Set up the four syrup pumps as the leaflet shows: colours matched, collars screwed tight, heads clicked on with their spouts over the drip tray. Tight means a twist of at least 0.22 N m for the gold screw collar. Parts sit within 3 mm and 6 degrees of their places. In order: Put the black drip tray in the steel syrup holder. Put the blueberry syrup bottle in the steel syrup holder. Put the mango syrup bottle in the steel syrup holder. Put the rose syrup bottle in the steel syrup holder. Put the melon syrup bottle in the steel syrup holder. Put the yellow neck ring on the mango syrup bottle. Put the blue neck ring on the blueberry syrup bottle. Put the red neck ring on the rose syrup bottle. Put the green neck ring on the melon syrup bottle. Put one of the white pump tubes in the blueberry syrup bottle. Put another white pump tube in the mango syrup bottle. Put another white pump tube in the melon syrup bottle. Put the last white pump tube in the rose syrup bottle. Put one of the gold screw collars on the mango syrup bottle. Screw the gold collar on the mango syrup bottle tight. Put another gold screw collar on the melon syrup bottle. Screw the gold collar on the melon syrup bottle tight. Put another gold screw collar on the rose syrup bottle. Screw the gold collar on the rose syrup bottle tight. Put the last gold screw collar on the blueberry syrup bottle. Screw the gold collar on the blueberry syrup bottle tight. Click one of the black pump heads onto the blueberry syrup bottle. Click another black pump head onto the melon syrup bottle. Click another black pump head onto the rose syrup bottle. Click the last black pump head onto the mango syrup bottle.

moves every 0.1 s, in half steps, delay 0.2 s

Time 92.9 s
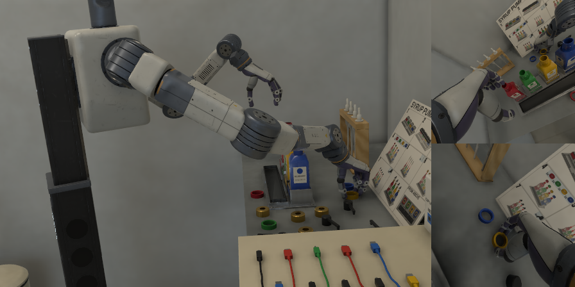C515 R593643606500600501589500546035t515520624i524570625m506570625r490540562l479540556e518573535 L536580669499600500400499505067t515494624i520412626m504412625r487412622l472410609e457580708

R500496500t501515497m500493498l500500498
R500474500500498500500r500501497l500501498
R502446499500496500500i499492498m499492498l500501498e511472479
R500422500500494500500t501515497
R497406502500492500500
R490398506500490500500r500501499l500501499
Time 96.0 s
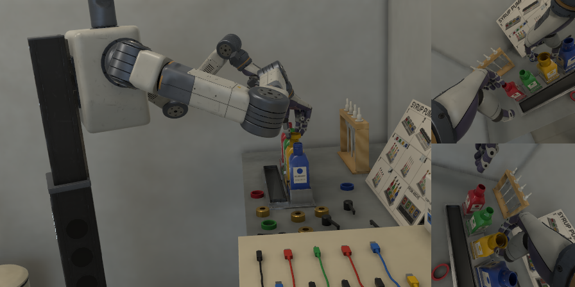C515 R555600629500600501573500568034t515520624i524570625m506570625r490543556l478542551e524560530 L536580669499600500400499505067t515494624i520412626m504412625r487412622l472410609e457580708

R498512501
R498504501
Rt500515497m501493498
hold
Rt500511498i499494499m501495499
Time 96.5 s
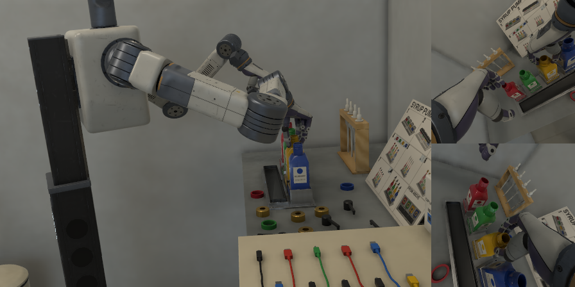C515 R555606629500600501574500568034t515520624i524569625m506570625r490543556l478542551e523562530 L536580669499600500400499505067t515494624i520412626m504412625r487412622l472410609e457580708

Rt500504500i500498500m500498500
R500500500t500499500i500501500m499501500
Rt501497500i500503500m499503500
R500494500t501495500i500505500m499505500
R500472500t501484499i500518499m500517499r500498504l501498504
R504452500500498500500t500488500i500515500m500515500r500499504l500499503
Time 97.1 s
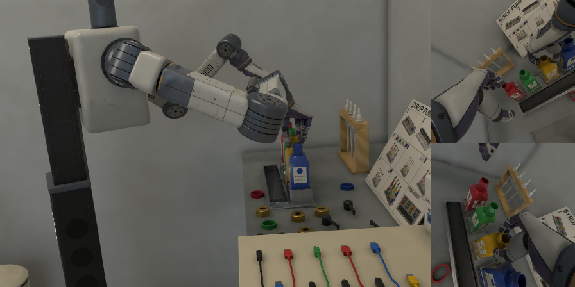C515 R555606629500600501574500568038t515518625i524571625m506572626r490543556l478542551e523562530 L536580669499600500400499505067t515494624i520412626m504412625r487412622l472410609e457580708

R527464497499494498500t500493500m501510500r500498507l501498506
R553494495500490500500l500499503
R570532492500488500500i499500500r500500504l500500503
R575556491500486500500r500500502l500500502
R573570492500486500500r500500502e501508516
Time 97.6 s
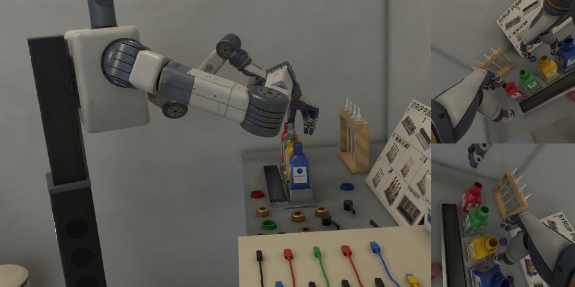C515 R562600628500600500570500572067t515506625i524587625m506587626r490541563l478540557e524559530 L536580669499600500400499505067t515494624i520412626m504412625r487412622l472410609e457580708

R574570494500486500500
R571570493499488498500r500500502l501500501
R571574493501488497500
R568574493501486497500
R566574492500486500500l500499501
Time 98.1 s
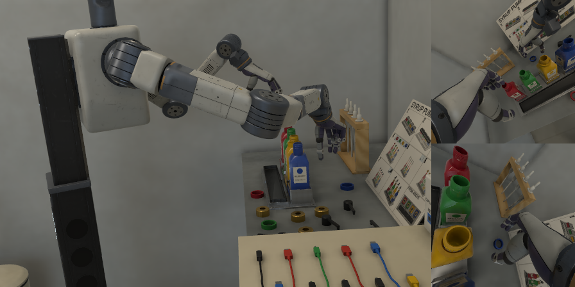C515 R581618626499600499561501580066t515506625i523587625m506587626r490541565l478540559e525561536 L536580669499600500400499505067t515494624i520412626m504412625r487412622l472410609e457580708

R552566496500490500500
R536554497
R518532498501498497500
R504512500
hold
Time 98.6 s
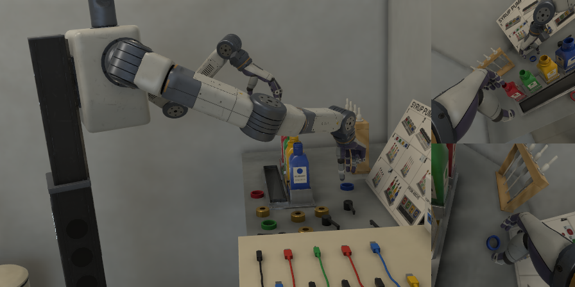C515 R595634625499600500553501585066t515506625i523587625m506587626r490541566l478539560e524567550 L536580669499600500400499505067t515494624i520412626m504412625r487412622l472410609e457580708

hold
R498520501t500505500i500494500m500494500
R496540500t500511500i500488500m500488500
R496544500t500511500i500488500m500488500
R500532500500502500500t500511500i500488500m500487500
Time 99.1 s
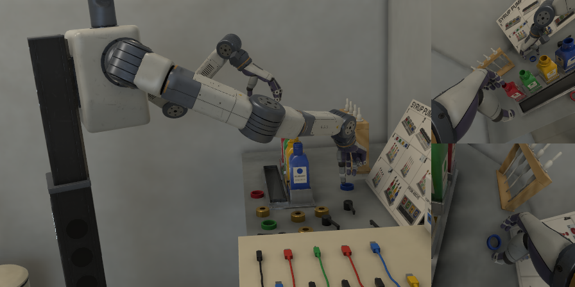C515 R594638625500600500553500585061t515508625i523584625m506584626r490541566l478539560e524568552 L536580669499600500400499505067t515494624i520412626m504412625r487412622l472410609e457580708

R500518500t500510500i500489500m500489500
R500506500t500509500i500495500m500494500
Rt500500499i500499500m500498499
Rt500506498i500498499m500497498r500500498l501501499
Rt501512497i499495498m500494497r500500497l501500497
